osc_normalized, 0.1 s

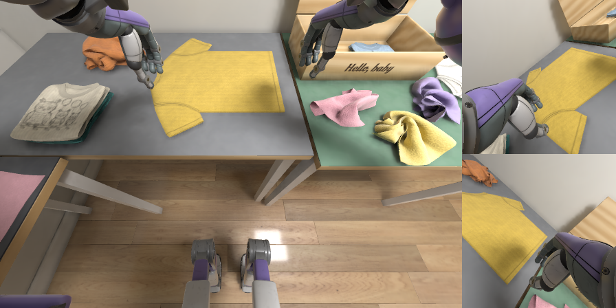R 543 -186 137, 0 0 -100, 97 22 0, 30, tips 15 24 124, 21 69 125, 4 69 125, -12 70 122. L 496 169 148, 0 0 -100, -100 7 0, 35, tips 14 -22 124, 21 -72 125, 4 -72 125, -12 -73 122. Base. Head 0 62. Camera 188 0 361, 47 0 -88, 0 -100 0

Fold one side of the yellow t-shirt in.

[0.004, 0.036, -0.065, 0.000, 0.003, 0.017, 0.38, 0.000, 0.000, 0.000, 0.000, 0.000, 0.000, 0.000, 0.000, 0.000, 0.000, 0.000, 0.000, -0.025, -0.011, -0.075, 0.000, 0.000, 0.000, 0.26, 0.000, 0.000, 0.000, 0.000, 0.000, 0.000, 0.000, 0.000, 0.000, 0.000, 0.000, 0.000, 0.000, 0.000, 0.000, 0.000, 0.000]
